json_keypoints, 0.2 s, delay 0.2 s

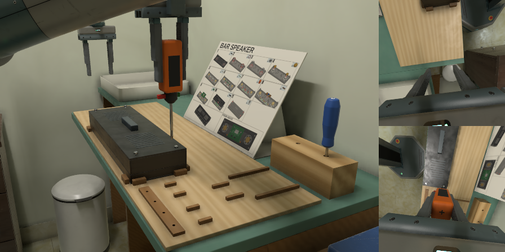R 490 -233 1037, 0 0 -100, 99 -12 0, 42. L 575 411 952, 0 0 -100, -99 14 0, 70. Base. Camera 97 -878 1167, 54 78 -31, 82 -57 -1
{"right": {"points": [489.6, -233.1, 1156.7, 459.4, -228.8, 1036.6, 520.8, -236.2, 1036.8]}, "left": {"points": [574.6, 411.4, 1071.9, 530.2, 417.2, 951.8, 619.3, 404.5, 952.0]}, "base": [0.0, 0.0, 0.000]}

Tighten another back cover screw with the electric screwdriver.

{"right": {"points": [413.4, -221.6, 1159.1, 391.6, -218.0, 1039.1, 435.8, -224.3, 1039.2]}, "left": {"points": [573.9, 411.4, 1071.9, 529.6, 417.3, 951.8, 618.8, 404.6, 952.0]}}
